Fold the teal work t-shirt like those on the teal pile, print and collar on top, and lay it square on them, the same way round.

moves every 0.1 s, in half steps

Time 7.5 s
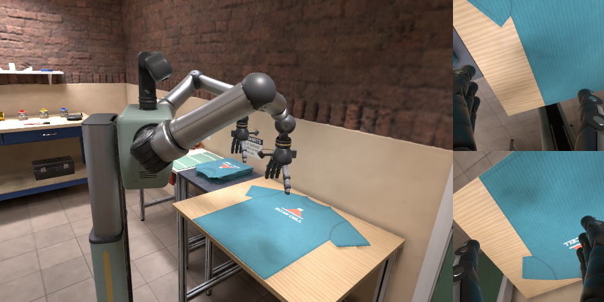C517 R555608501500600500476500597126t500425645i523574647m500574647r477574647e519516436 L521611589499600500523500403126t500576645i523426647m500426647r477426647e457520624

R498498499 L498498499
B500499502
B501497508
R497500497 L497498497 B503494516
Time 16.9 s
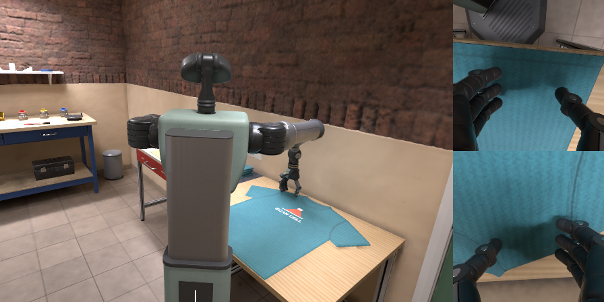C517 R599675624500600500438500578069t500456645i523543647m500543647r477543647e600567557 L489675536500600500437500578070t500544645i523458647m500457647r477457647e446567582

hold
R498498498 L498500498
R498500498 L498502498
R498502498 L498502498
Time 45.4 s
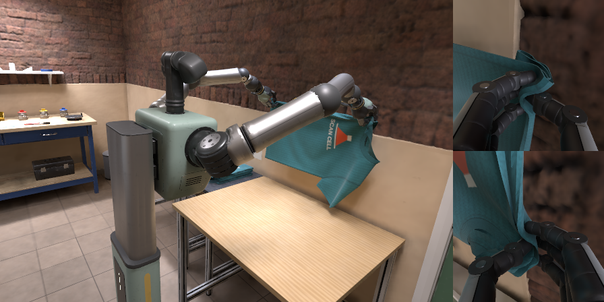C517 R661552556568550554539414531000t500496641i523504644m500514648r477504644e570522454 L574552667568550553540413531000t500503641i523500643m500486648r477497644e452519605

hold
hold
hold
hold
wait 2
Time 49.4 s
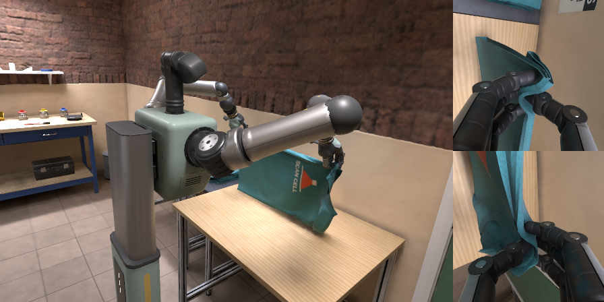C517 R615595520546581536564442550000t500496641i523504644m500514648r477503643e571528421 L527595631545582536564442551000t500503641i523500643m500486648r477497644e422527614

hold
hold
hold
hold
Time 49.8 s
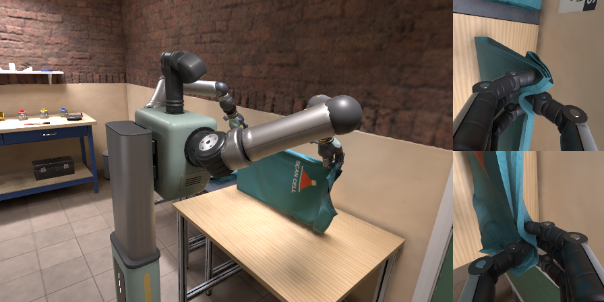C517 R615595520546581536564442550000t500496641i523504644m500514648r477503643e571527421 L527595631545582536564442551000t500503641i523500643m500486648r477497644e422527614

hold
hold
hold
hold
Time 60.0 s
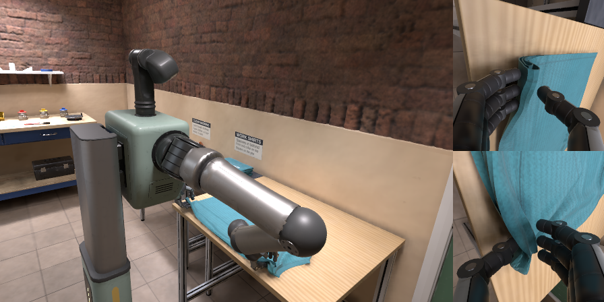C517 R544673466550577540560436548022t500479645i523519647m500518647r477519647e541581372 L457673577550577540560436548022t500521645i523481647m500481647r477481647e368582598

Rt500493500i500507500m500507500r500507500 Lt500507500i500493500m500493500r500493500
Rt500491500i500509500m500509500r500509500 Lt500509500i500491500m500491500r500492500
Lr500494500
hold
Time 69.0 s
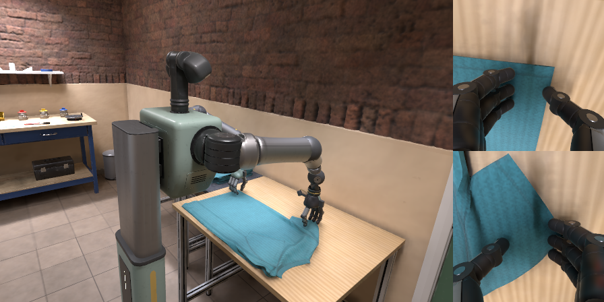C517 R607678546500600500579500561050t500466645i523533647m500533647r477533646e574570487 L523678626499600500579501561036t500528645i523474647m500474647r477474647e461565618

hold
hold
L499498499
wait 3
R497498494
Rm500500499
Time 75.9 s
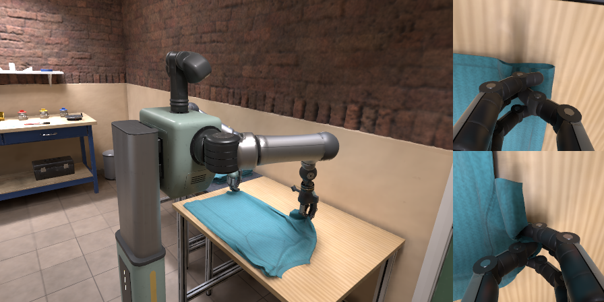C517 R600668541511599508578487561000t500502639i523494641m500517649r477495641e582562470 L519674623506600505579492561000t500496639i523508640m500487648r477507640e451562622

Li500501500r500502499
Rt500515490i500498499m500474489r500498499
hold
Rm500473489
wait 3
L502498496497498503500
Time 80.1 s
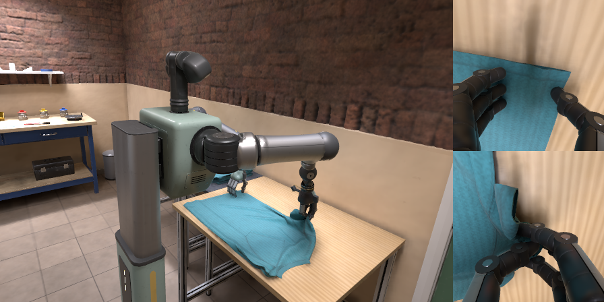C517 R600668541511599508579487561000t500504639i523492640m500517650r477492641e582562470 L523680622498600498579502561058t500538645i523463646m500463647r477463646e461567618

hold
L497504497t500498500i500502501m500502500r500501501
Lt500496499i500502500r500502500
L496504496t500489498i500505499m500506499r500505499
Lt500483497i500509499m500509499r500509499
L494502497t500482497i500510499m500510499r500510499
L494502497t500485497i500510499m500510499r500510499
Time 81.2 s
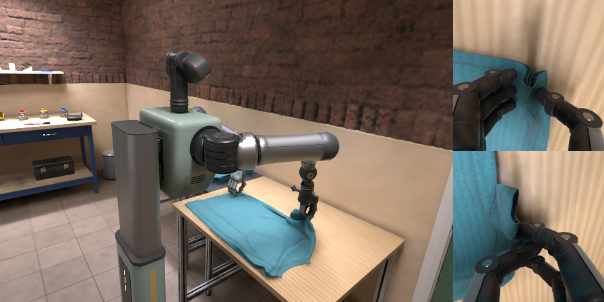C517 R600668541511599508579487560000t500504639i523492640m500517650r477492641e582562470 L522680622498600498579503561023t500518642i523477645m500477645r477477645e461567618

L496504496t500507503i500499501m500499501r500499501
Lt500508503i500497501m500497501r500497501
L494504497t500506502i500499501m500498501r500499501
L493504496t500505502i500499501r500499501
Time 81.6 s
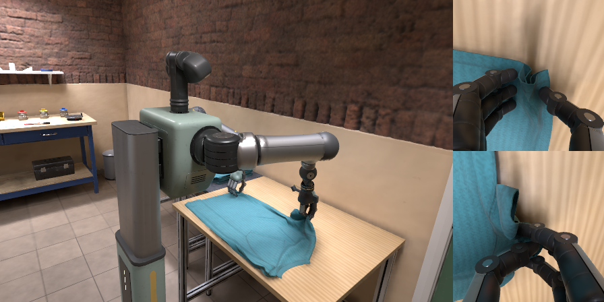C517 R600668541511599508579487560000t500504639i523492640m500517650r477492641e582562470 L522680621498600498579503561028t500523644i523477646m500477646r477477646e460567618

Lt500501501m500500501
L494504497t500499500
L493504496t500492498i500504499m500504499r500503499
Lt500486495i500507498m500507498r500507498
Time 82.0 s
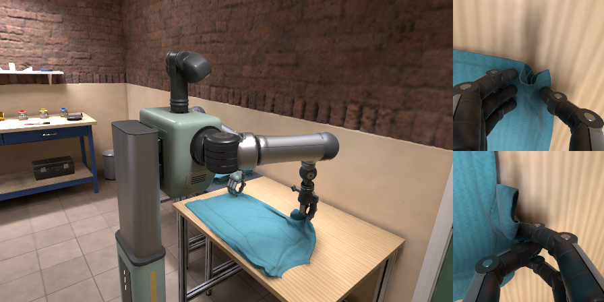C517 R600668541511599508579487560000t500504639i523492640m500517650r477492641e582562470 L521680621498600498579503561026t500522644i523478646m500478646r477478646e460567618

L493504496t500484495i500508498m500508498r500508498
Li500507499r500507499
L496502496t500492497i500505499m500505499r500506499
L496504496t500494499i500505500m500505500r500505500
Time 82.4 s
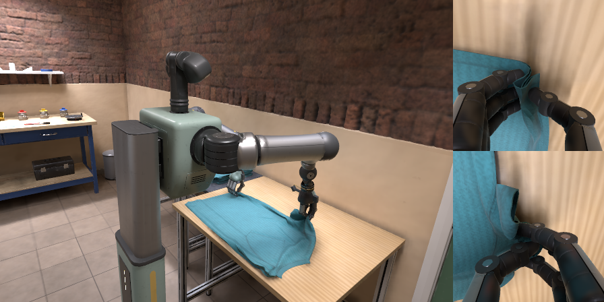C517 R600668541511599508579487561000t500504639i523492640m500517650r477492641e582562470 L520680620498600498579503561005t500508640i523486644m500485644r477486644e459567619

Lt500495499i500504500m500505500r500505500
L496502498i500504500m500505500
L496504498t500494498i500504499m500505499r500505499
L494504497i500504499m500506499
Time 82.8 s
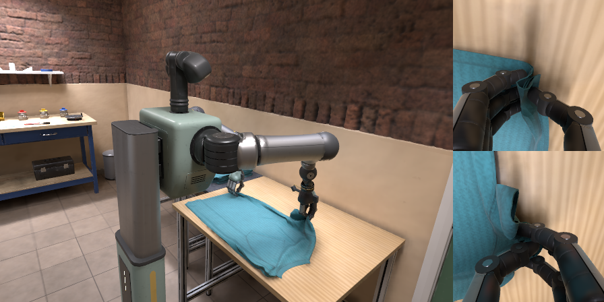C517 R600668541511599508579487560000t500504639i523492640m500517650r477492641e582562470 L520680620498600498579503561003t500507641i523489644m500487645r477489644e459567619

Lt500493498i500504499r500504499
L494504497r500504499
Lt500492497i500504499
Lm500506498r500504499
Li500504499m500507498
hold
L494504497r500504499
Li500504499
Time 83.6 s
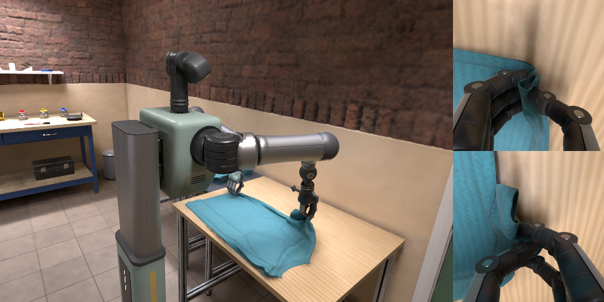C517 R600668541511599508579487560000t500504639i523492640m500517650r477492641e582562470 L520680620498600498579503561002t500507642i523491645m500488645r477491645e458567619

Lt500491497r500504499
hold
Lt500491496i500505498
Lt500491496m500508498r500505498
L494506497
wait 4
R496490496504500499500 L493500496503502497500
R492480491510500496500 L492494494506502495500
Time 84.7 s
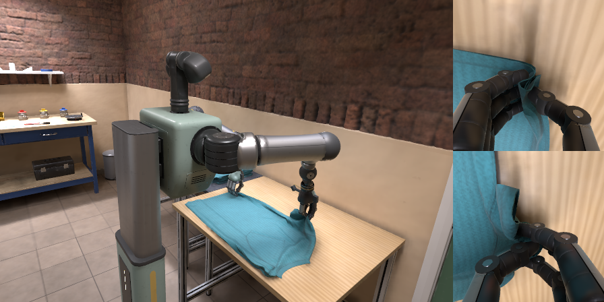C517 R600667541512599510578485560000t500504639i523492640m500517650r477492641e582562469 L519680620499600500579501561002t500507642i523491645m500487646r477491645e458566619

R484468485514500492500 L489486494509500489500
R477460481517500489500e511476441 L489480491512500486500t500490496
R474460478522502488500 L489476491515500484500m500509497
R470466476523502489500 L489478491513500482500
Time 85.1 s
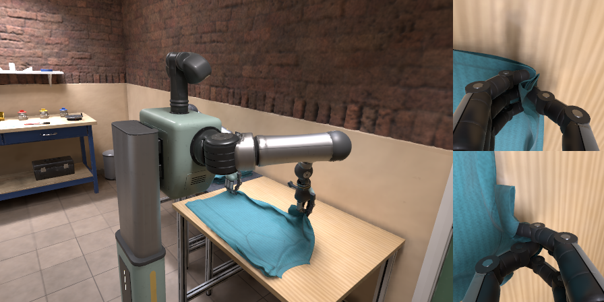C517 R595659537520595524577470556000t500505639i523492640m500517650r477492640e584557455 L517676618510599509579487560002t500507642i523492644m500487646r477492645e449564622

R467472473523502487500 L489482491512500483500t500490495i500505499m500510497r500505499
R466476472522502485500 L489488491510500485500
R463480472522502488500 L489490494510500485500
R460482472522504488500 L489492494512500486500t500490495i500504499m500511496r500505498
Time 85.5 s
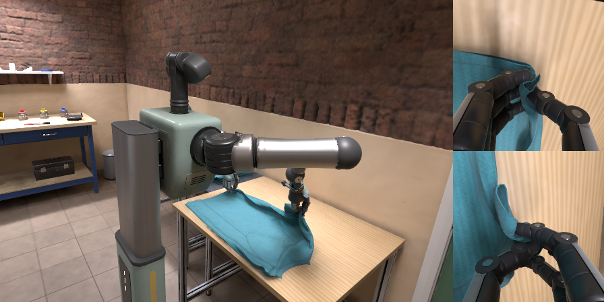C517 R588654531530587539574453549000t500505639i523492640m500517650r477492640e585558439 L515673617521596517576473558002t500507642i523494644m500487647r477493645e440564624

R460486469519504488500t500514491e496512449 L489492491510500488500t500489495
R459488467519502488500e492512447 L489494491509500486500
R457492469520502487500e489518447 L489496494510500485500
R457494469519504488500i500498500e489530447 L488498492512500486500r500505498
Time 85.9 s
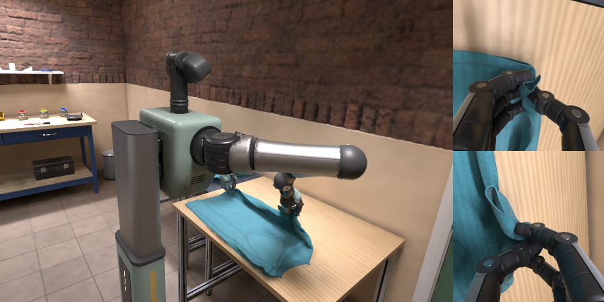C517 R580652525539578550570440539000t500505639i523492640m500517650r477492640e583561427 L514672616531592524573460556002t500506643i523495644m500487647r477493645e434564625

R460498469513504493500m500471488e490528454 L489498491512500486500i500503499
R460502469509502497500e488518464 L489498491510500485500
R461506470506500500500t500514490i500499499r500499499 L489500491509500486500
R460510472506500500500i500499499 L488502490510502488500
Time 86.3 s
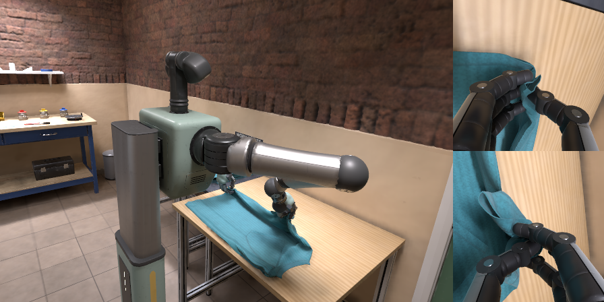C517 R572652518541574554569436534000t500506639i523491640m500518650r477491640e581566418 L512672614540586531568449552002t500507643i523496644m500487647r477493645e428567625

R460514472 L488500490512502486500e463526499
R461514470506500500500t500514491e476540451 L486500491510500485500e456530497
R463514472e472544447 L485500492510500485500e461524496
R463518472506500500500e470546454 L488498490510500485500e461526493
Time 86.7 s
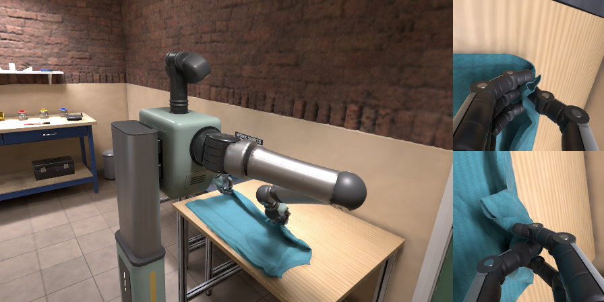C517 R563656512541572556569436532000t500506639i523490640m500518651r477491640e576574408 L509672613549579538563438547002t500507643i523496644m500487647r477493645e419572625

R464522476m500469487r500499500e473550465 L489500491512500483500e459532492
R471528475503500497500t500514490i500499500e478556479 L489504491512500483500e462536489
R474532478504500496500r500498500e482560495 L489506491510500485500e475536491
R477536478503502494500t500515490e481566504 L489504494512500483500e488534492
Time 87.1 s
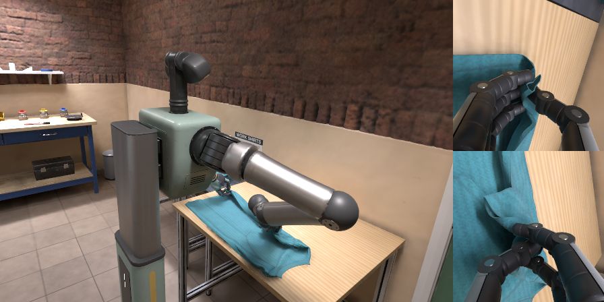C517 R557663507542571557569435531000t500506639i523490640m500518651r477490640e571585403 L507673611557569544555428542002t500507643i523496644m500487647r477493645e412579623

R479536481503502494500i500499500 L489504494512500483500m500512496e497538491
R481536482m500468487 L489504494513500485500e505544490
R484530485503500494500t500515489i500498499r500498499 L490504495512500486500e506546489
R488522490t500516489 L494500497509500489500t500488494e505536490
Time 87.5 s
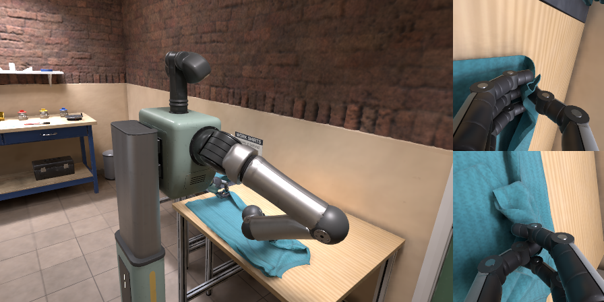C517 R553670504544569558567432530000t500506640i523489640m500518651r477489640e568596405 L505674610563560549548420536002t500507643i523496644m500487647r477494645e411587621

R492512494501502499500m500467486 L497498497504500493500
Ri500499500
Rm500466486
hold
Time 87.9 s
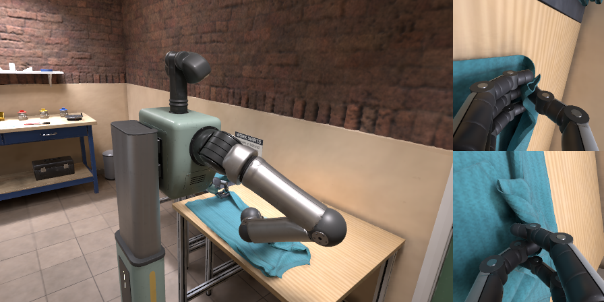C517 R552672503545568558567432529000t500506641i523488640m500519652r477489640e568599406 L505674610564558550546418535002t500507643i523496644m500487647r477494645e412590620

Rt500517488i500499500r500499500
R499498499
hold
Rt500518487
Rr500499499
hold
Rt500515489r500499500 Lt500489494m500511496
Rt500505494i500510503m500476490r500509503 Lt500495497i500497500m500507497r500500499
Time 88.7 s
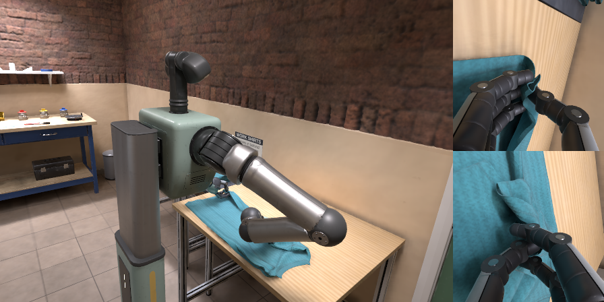C517 R552672503545568558567432529000t500506641i523487639m500519652r477488640e568599406 L505674610564558550546418535002t500507643i523496644m500487647r477494645e412590620

Rt500485502i500525507m500492494r500521506 Lt500506501i500490502m500499499r500492502
Rt500474504i500528506m500503495r500527506 Lt500513502i500486503m500494500r500488502
Rt500470505i500527504m500507495r500527504 Lt500514502i500486502m500494500r500488502
Rt500463506i500503501m500493497r500504501 Li500492501r500493501
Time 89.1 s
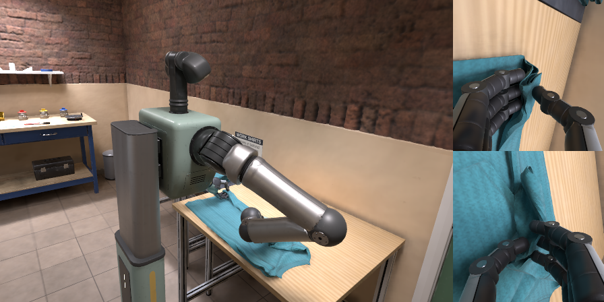C517 R552672503545568558567432529015t500486645i523513646m500519647r477513646e568599406 L505674610564558550546418535015t500516644i523484647m500483647r477483646e412590620

Rt500460503i500486497m500483496r500486497 Lt500505501
Rt500500497i500471493m500468493r500471493 Lt500502500
Rt500514496i500508501m500507501r500509501
Rt500516497i500519503m500519503r500519503
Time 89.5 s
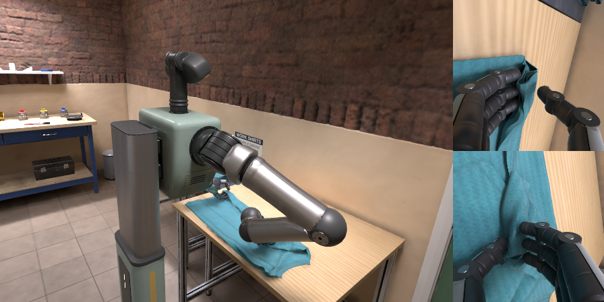C517 R552672503545568558567432529014t500468647i523499643m500499643r477498643e568599406 L505674610564558550546418535022t500521645i523481647m500481647r477481647e412590620

Rt500507498i500524504r500525504
Ri500513501r500513501
Rm500505500
hold
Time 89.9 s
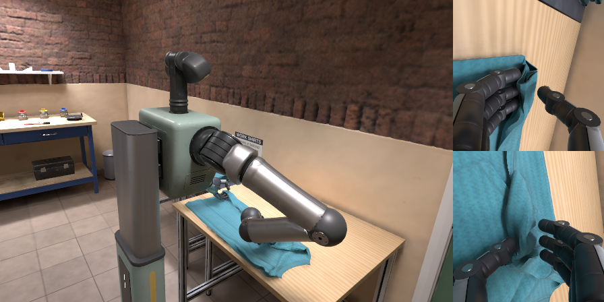C517 R552672503545568558567432529029t500475645i523522647m500522647r477522647e568599406 L505674610564558550546418535023t500521645i523481647m500481647r477481647e412590620

Rt500499500i500502500m500502500r500502500 L497498497t500502500i500498500m500498500r500498500
R496496493t500497500i500504500m500504500r500504500 L488496490e486510494
R495494486499500501500t500499500i500502500m500502500r500502500e494490481 L474494481e475518491
R495490477496498504500t500496500i500504500m500505500r500504500e493470466 L461488470499500501500t500503500i500497500m500497500r500497500e464518487
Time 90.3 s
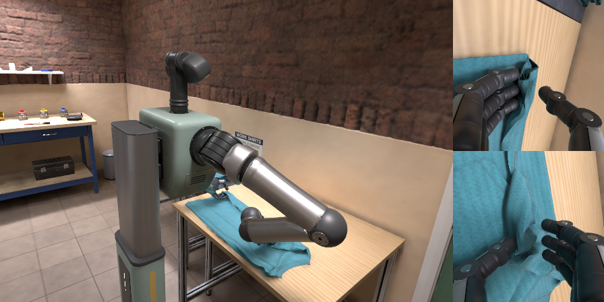C517 R552671502544569557568433530034t500474645i523525647m500525647r477525647e567598404 L502673607564558550546419535026t500523645i523479647m500479647r477479647e409592619

R501484472493496507500t500498500i500501500m500501500r500501500 L456482465497500503500t500502500i500498500m500498500r500498500e462508489
R509476472491494508500t500495500i500504500m500504500r500504500 L461476470496500507500t500503500i500497500m500497500r500497500e465490495
R515474469490494510500t500493500i500507500m500506500r500507500 L470474476493500510500e469476499
R509484478t500492500i500509500m500509500r500509500e482448454 L484482485
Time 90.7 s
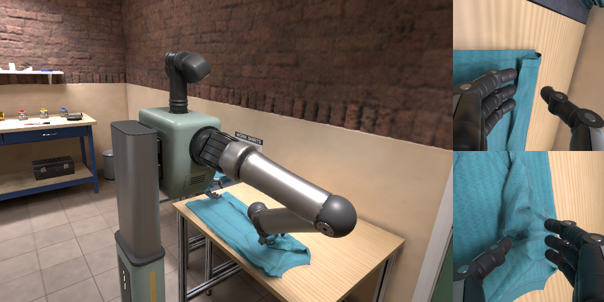C517 R555666495538575554570438536044t500468645i523530647m500530647r477530647e566583393 L494668602561563547550423539032t500525645i523476647m500476647r477476647e401590617

R502494490497498503500e483486473 L493492493
Rt500496500m500504500e485504484
Re488506487
Re486510488
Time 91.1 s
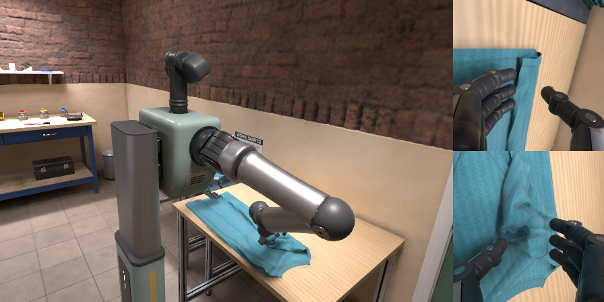C517 R555666495537576554570439537054t500464645i523535647m500535647r477535647e562582389 L494668601561564547550423539032t500526645i523476647m500476647r477476647e400589617

hold
Re488508490
Re485510487
hold
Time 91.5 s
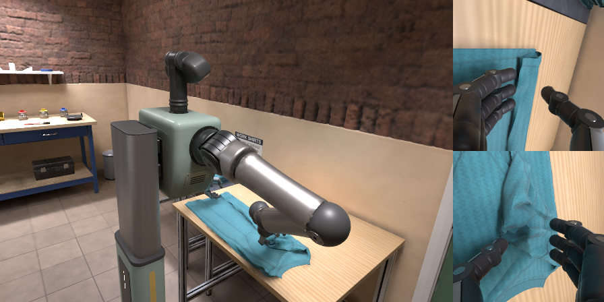C517 R555666495537576553570440537054t500464645i523535647m500535647r477536647e559585386 L494668601561564547550423539032t500526645i523476647m500476647r477476647e400589617

Re489508491
Re483512488
R497500500
Re488512492
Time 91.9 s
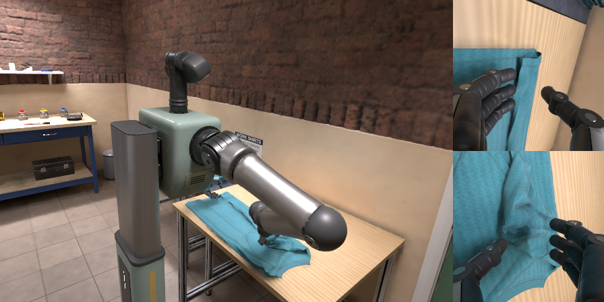C517 R555666495537576554570439537054t500464645i523535647m500535647r477536647e557586385 L494668601561564547550423539032t500526645i523476647m500476647r477476647e400589617

Re483512488
Re482512487
R497498500e485512490
Re485512490
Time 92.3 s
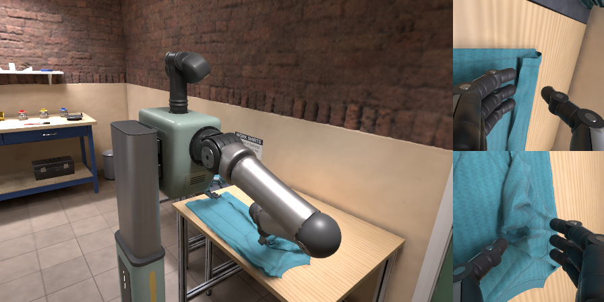C517 R555666495537576553571440537054t500464645i523535647m500535647r477536647e553589382 L494668601561564547550423539032t500526645i523476647m500476647r477476647e400590617

Re481514488
Re479516489
Re478516488
Re475518488
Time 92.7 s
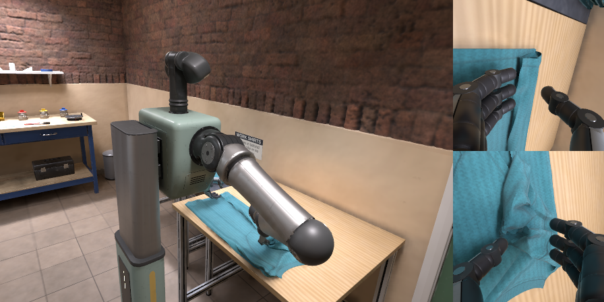C517 R555666495537576553571440537054t500464645i523535647m500535647r477536647e549592380 L494668601561564547550423539032t500526645i523476647m500476647r477476647e400590617

R497498500e472520488
Re469524490
R499498501e464528487
R499498501501498499500e458528487
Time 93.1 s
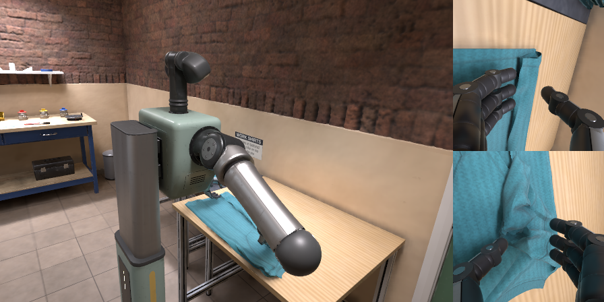C517 R555666495537576553571440537054t500464645i523535647m500535647r477536647e542597377 L494668601561564547550423539032t500526645i523476647m500476647r477476647e400589617

Re454530489
Re448536491
Re442540494
R497498500e438542498
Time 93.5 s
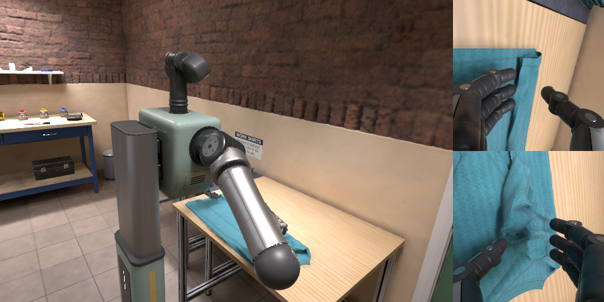C517 R555666495537576554570439537054t500464645i523535647m500535647r477536647e530604375 L494668601561564547550423539032t500526645i523476647m500476647r477476647e400590617

R499498501e433546502
Re429548509
Re427548513
R499498499e443540515 L499498499499500501500t500502500i500498500m500498500r500498500
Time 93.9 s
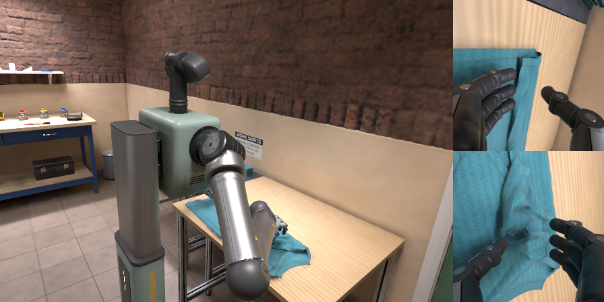C517 R555666495537576554570439537054t500464645i523535647m500535647r477536647e515614376 L494668601561564547551423539032t500526645i523476647m500476647r477476647e400589617

R501492499499498501500e498514510 L499494496497500503500t500505500i500495500m500495500r500496500
R507488496494496503500e548490504 L499488496496500504500i500496500
R512488495494494503500e539504515 L499486496496500507500t500503500
R510486493494494503500e506534530 L499486496496500507500
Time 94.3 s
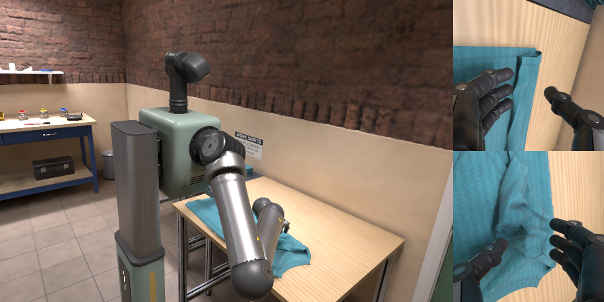C517 R557664494534578552570442541054t500463645i523535647m500535647r477536647e518616379 L494666600558568545554426541041t500530645i523472647m500471647r477472647e398586617

R509484495493494501500e480570557 L497486494494502505500
R509484495493494501500e463594592 L496486496496500507500
R510486493491494503500e494576590 L499486493494500508500t500503500i500497500m500498500r500497500
R513486493490492504500e572512542 L503482489493502507500t500505500i500495500m500496500r500495500
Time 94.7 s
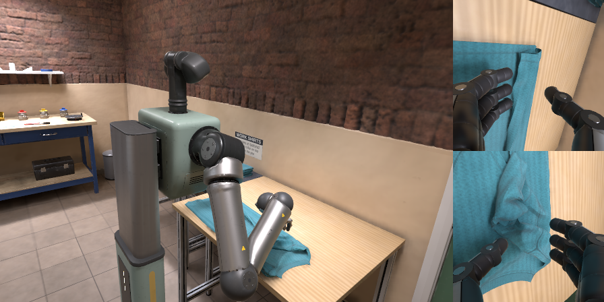C517 R558661493531581550569445547054t500463645i523535647m500535647r477536647e512633394 L494663599555572542557431544043t500531645i523470647m500470647r477471647e395580618

R516484493489492505500e629452492 L500480492491500508500t500504500i500496500
R517482489488492505500e641420478 L500480489493500510500
R516478488488492505500e625412482 L497478494494500511500t500501500m500499500r500499500e538476517
R513474491487488504500e620402494 L499478496490500512500t500504500i500497500m500497500r500497500e563472523
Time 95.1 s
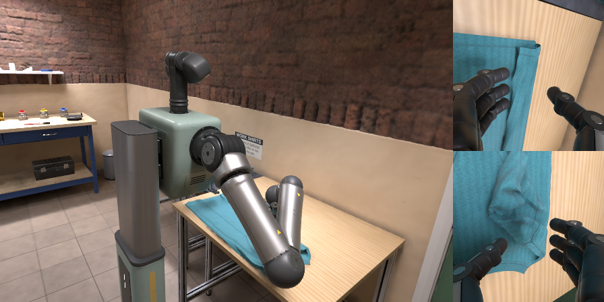C517 R562656492525586544567451556054t500463645i523535647m500535647r477536647e539619392 L494659598550578538562437547049t500534645i523467647m500467647r477467647e398575620

R512472495486486505500e613396507 L500474497490500515500t500503500
R514474495484486507500e597400513 L501472501489500518500t500503500
R517474495486486505500e574412518 L506474500489498518500
R514474495487486504500e557422520 L510474499488498517500e562464511
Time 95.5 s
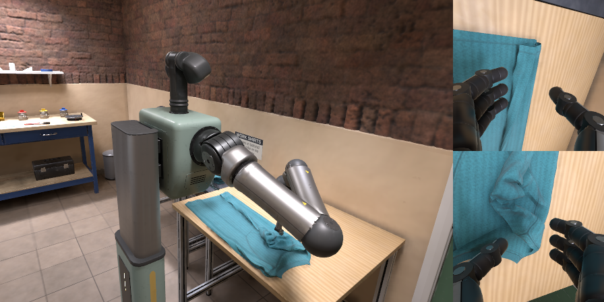C517 R566651491518591537562460568054t500463645i523535647m500535647r477536647e560598394 L495653598541586531568449552054t500537645i523465647m500465647r477465647e412569624

R513476496487486504500e549428526 L511476498487500518500
R511476498487486504500e542436527 L516476499488500517500
R511478500487486504500e537442528 L520476501488500517500
R511480500487488504500e534444528 L523476501488500517500e545468504
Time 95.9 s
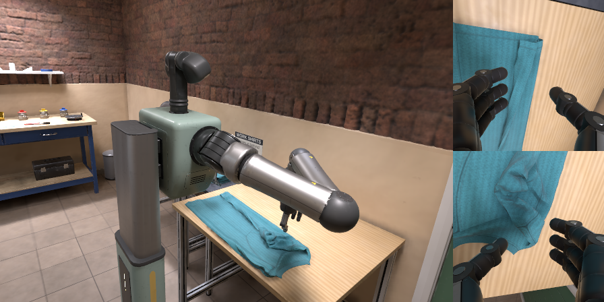C517 R568646491513595529555469578054t500463645i523535647m500535647r477536647e569583399 L499648598530593523574462556055t500537645i523465647m500465647r477465647e421562625

R513478499486486502500e531442531 L528476504490500515500e548462499
R511478500486486502500e529444534 L530476505490500515500e544460497
R511478503484486504500e527444535 L532474505488500517500e547460495
R511478503483482505500e527438543 L541472508485500519500e558448489
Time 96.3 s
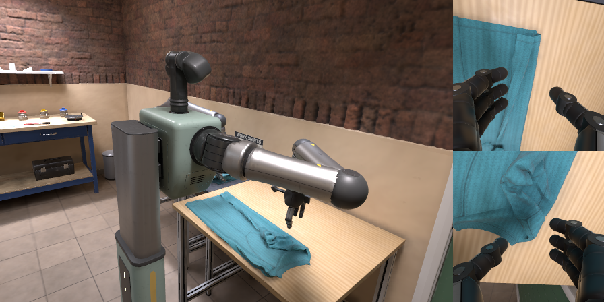C517 R571642491507598519547480586054t500463645i523535647m500535647r477536647e575571405 L506643599518597514577477559055t500537645i523465647m500465647r477465647e431554625

R513476505483480505500e525436548 L549470512484500521500e569440483
R513480505484484504500e518448543 L542474510485500516500e563448480
R507486502489490502500e513464534 L530482505491500511500e544462483
R500492500 L513490502e524482491
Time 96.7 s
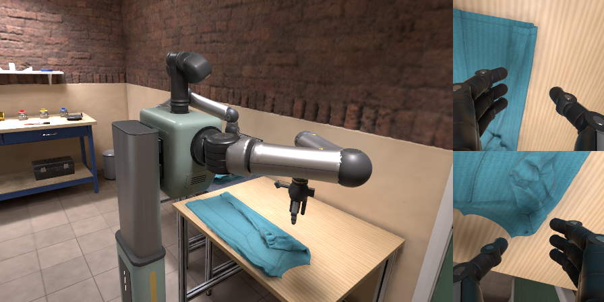C517 R573639492503599510538490592054t500463645i523535647m500535647r477536647e579560413 L514639601507600506579491561055t500537645i523465647m500465647r477465647e443542621

Le509496497
hold
L497500500500500500500
hold
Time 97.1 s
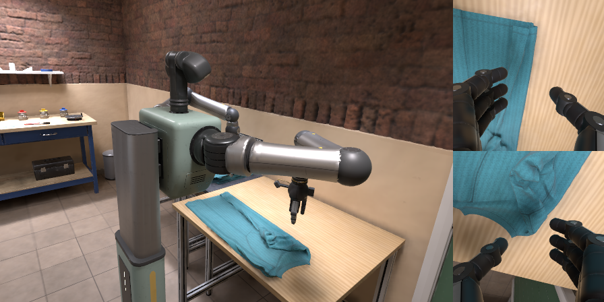C517 R573639492503599510538490592054t500463645i523535647m500535647r477536647e579559414 L514639601507600506579491561055t500537645i523465647m500465647r477465647e444542621

hold
hold
R497498500
hold
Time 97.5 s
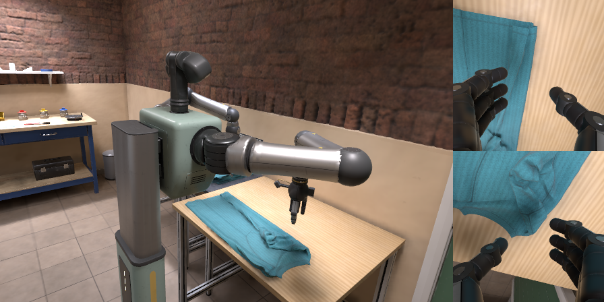C517 R573639492503599510538490592054t500463645i523535647m500535647r477536647e579559414 L514639601507600506579491561055t500537645i523465647m500465647r477465647e444542621

hold
R499498501
B499500497
B497499489
B494499477
